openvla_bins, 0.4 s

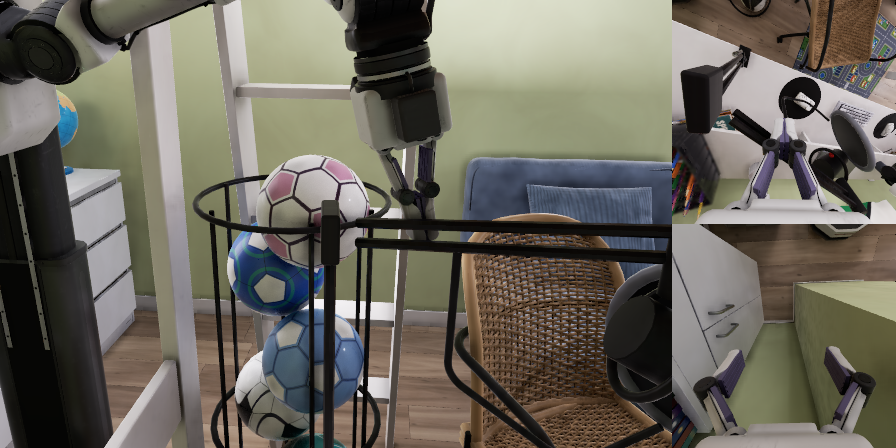R -1180 44 407, -1 95 33, 100 4 -8, 96. L 79 0 507, 22 91 36, 95 -28 14, 0. Camera 1366, 1 -95 -33

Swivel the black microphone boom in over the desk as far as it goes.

128 128 128 128 128 128 255 108 135 109 117 128 135 0
